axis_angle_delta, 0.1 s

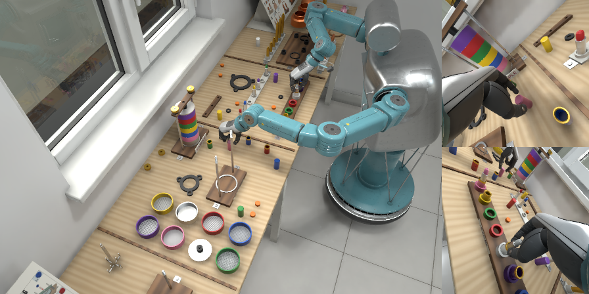R 474 -22 67, 0 0 -100, 94 34 0, 4, tips 12 34 123, 16 62 126, 6 45 63. L 735 317 51, 0 0 -100, -98 18 0, 18, tips 15 -24 124, 16 -70 125, 7 -43 74. Base. Camera 541 1281 1177, 15 -63 -76, -98 -17 -5

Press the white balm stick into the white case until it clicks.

right position: 0.0 0.0 0.0; rotation: -0.53 0.78 0.34 0.1; gripper: 1.0; thumb: 0.1 -0.6 0.0; index: 0.0 0.5 0.0; middle: 0.0 0.0 0.2
left position: 0.0 0.0 -1.0; gripper: 1.6; thumb: 0.0 -0.2 0.1; index: 0.0 0.3 0.1; middle: 0.0 0.0 0.1
base: 0.0 0.0 0.0
